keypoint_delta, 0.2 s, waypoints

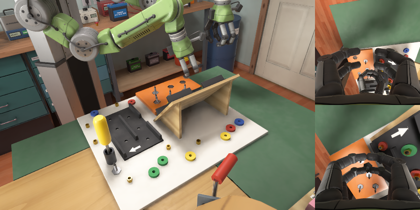R 103 404 760, 31 95 2, 9 -1 -100, 0, tips 18 -8 130, 18 5 130, -18 10 131, -18 -10 130. L 218 325 835, 1 100 0, 38 0 -92, 30, tips 18 23 131, 18 -23 131, -18 -23 131, -18 23 131. Base. Camera 529, -4 59 81, 100 7 0

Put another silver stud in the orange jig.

R495526547496500506499500506t500500500i500498499m500497499r500503499 L500500500499500504502500496t500500500i500500500m500500500r500500500 B500500500
